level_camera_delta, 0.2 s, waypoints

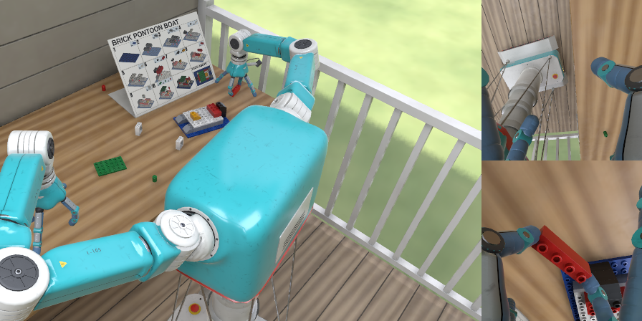R 85 1051 1537, 1 100 1, -43 1 -90, 57, tips 0 -34 122, 84 0 118, 0 36 122, -84 0 118. L -337 832 652, 0 100 0, -100 0 1, 73, tips 0 43 123, 94 0 111, 0 -43 123, -93 0 111. Base. Camera 1134, 7 68 73, 99 -10 0

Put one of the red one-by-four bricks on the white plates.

R472484461500514500485t500529487i496500502m500459479r504500503 L500500500500500500499t500499500i503500497m500500499r497500497 B500500500
